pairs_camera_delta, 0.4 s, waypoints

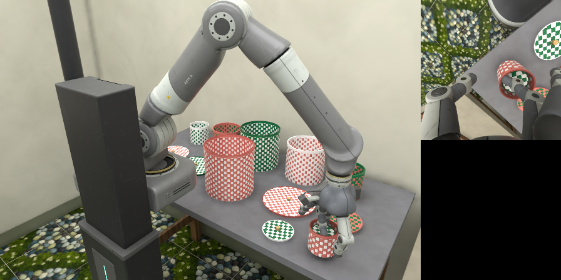R 328 269 877, 3 93 37, -15 -37 92, 54, tips 0 -43 176, 30 121 160, 0 35 179, -30 85 180. Base. Camera 718, -3 -91 -41

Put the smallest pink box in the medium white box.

position x=-11 y=-50 z=+0 rotation rx=-0.1 ry=-0.1 rz=+0.0 grip=-15 thumb thumb_x=+0 thumb_y=+1 thumb_z=-1 index index_x=+0 index_y=+0 index_z=+0 middle middle_x=+0 middle_y=-11 middle_z=-2 ring ring_x=+0 ring_y=+15 ring_z=-6 | base forward=+0 left=+0 turn_left=+0.0
